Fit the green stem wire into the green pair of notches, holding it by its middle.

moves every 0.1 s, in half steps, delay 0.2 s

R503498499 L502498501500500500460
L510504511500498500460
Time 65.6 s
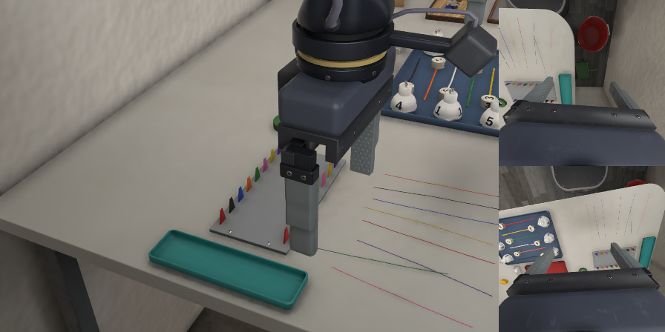C535 R571566427500600500448500415110e646484433 L512577343500600500448500415110e581490319

L518516528500496500460
R503500502 L528530549500496500500
L536542566500494500460
L540552574500494500460
L540556574500492500460
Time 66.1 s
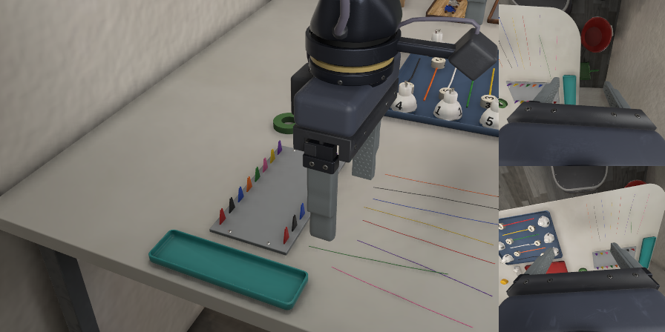C535 R571566427500600500448500415110e646484433 L515581349500600500450500414086e580490320

L537558569500492500460
L536564566502494501467
L534568562502494501500
L531572558500492500500
L528580549500492500500
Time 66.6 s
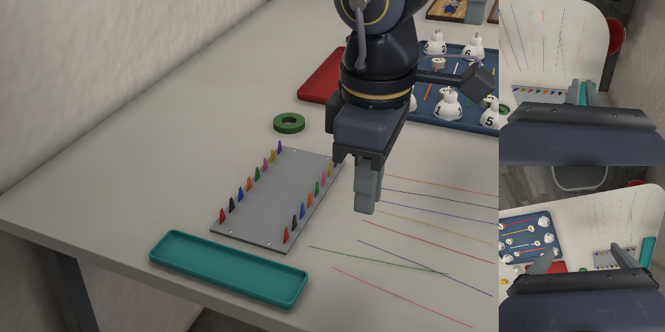C535 R571566427500600500448500415110e646484433 L524597367500600500455500410014e575492330

L523586541502494501500
L518582531502494501500
L511570519500492500500
L508554510500494500500
L504540505502496501500
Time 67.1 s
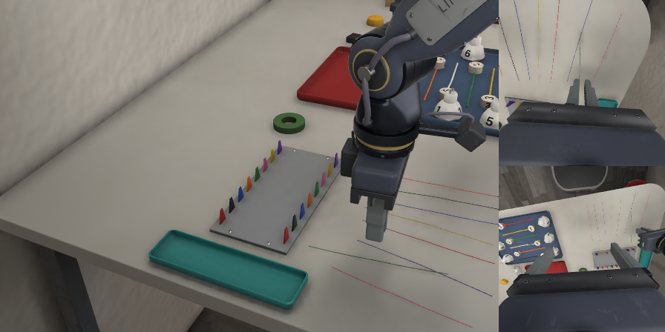C535 R571566427500600500448500415110e646484433 L531621380500600500462500407009e567501343

L502522501
L503508499
L503500499499500502500
hold
hold
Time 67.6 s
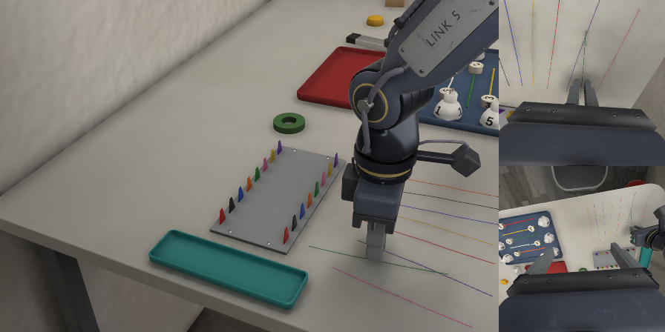C535 R571566427500600500448500415110e646484433 L532629381500600500465500406009e563506348

hold
hold
hold
L503496499
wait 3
L501502498
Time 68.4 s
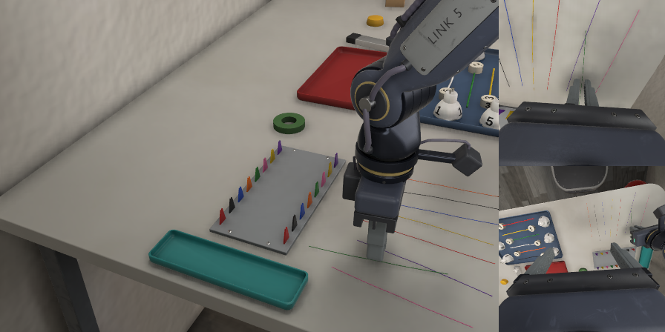C535 R571566427500600500448500415110e646484433 L532628381500600500465500406009e563506349

L503506499
L503508499
L503510499
L503510499
L503506499
L502504501
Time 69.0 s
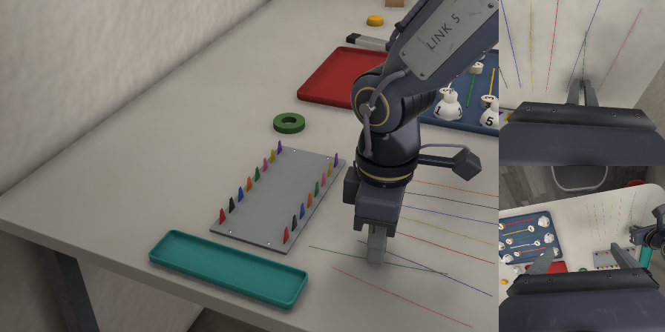C535 R571566427500600500448500415110e646484433 L532630381500600500465500406009e563507349

L502504501
L502504501
L501504498
L503506499
L503498499
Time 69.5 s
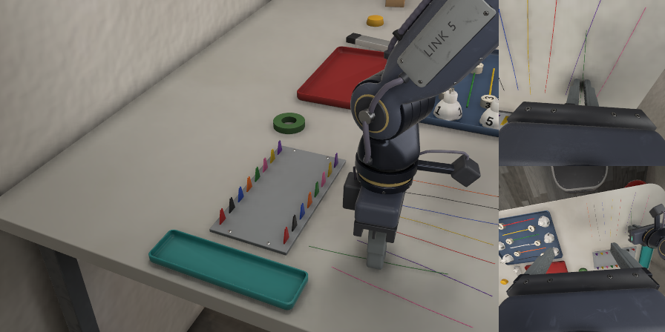C535 R571566427500600500448500415110e646484433 L532632381500600500465500406009e562508350

hold
hold
hold
hold
hold
L500498500500500500491
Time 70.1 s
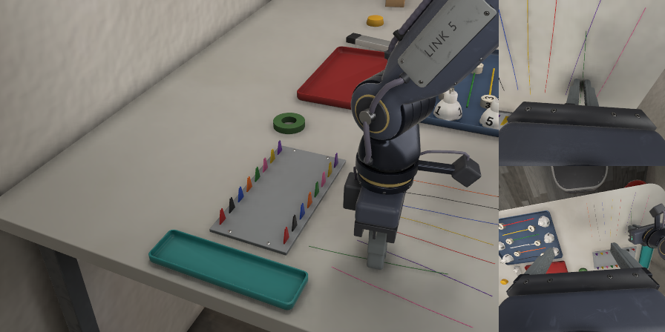C535 R571566427500600500448500415110e646484433 L532632381500600500465500406009e562508350

L500500500
hold
hold
hold
hold
hold
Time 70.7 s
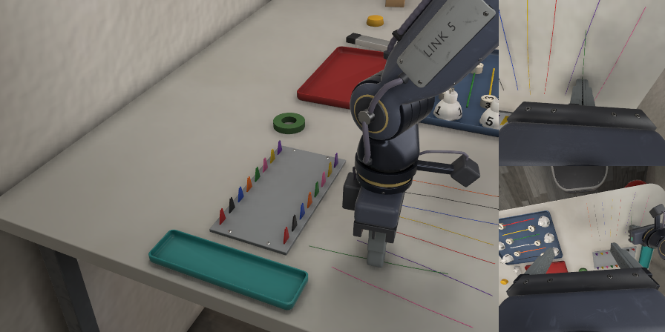C535 R571566427500600500448500415110e646484433 L532632381500600500465500406000e562508350

hold
L503494499
L503482499
L502470501
L502460501
L503464499
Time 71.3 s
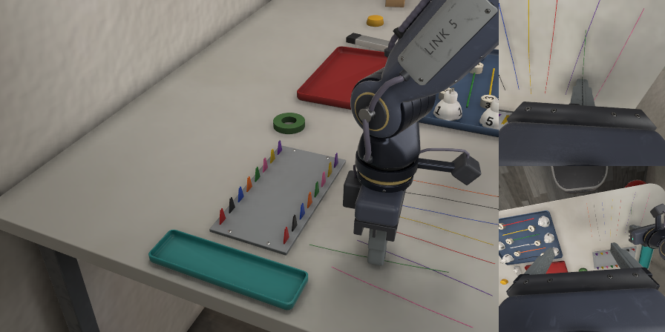C535 R571566427500600500448500415110e646484433 L532631381500600500465500406000e562507349

L503478499
hold
hold
L490486515500502500500
L477472535500504500500
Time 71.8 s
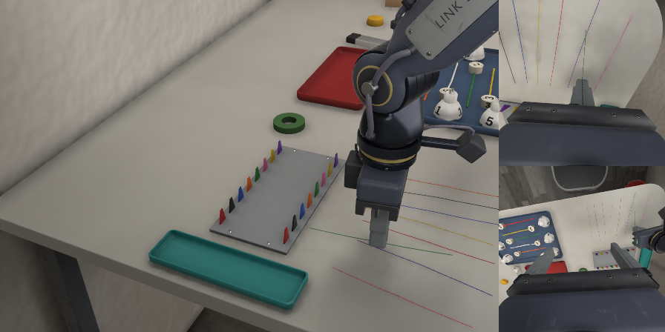C535 R571566427500600500448500415110e646484433 L532624381500600500465500406000e565503347

L463468562500506500500
L453474577500506500500
L446482584500506500500
L444490590500508500500
L445498588500508500500
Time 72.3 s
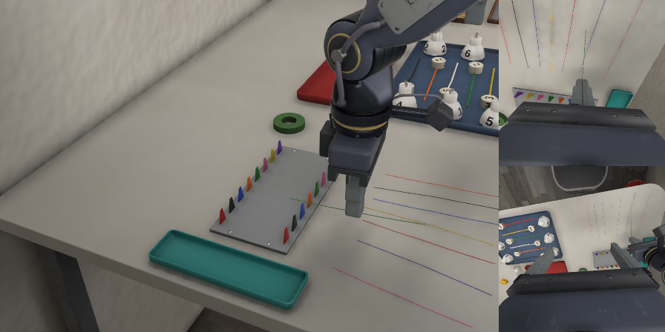C535 R571566427500600500448500415110e646484433 L524619393500600500461500408000e564506352

L447506585502506501500
L451512576502506501500
L460518562501506503500
L474522540501504503500
L486520525
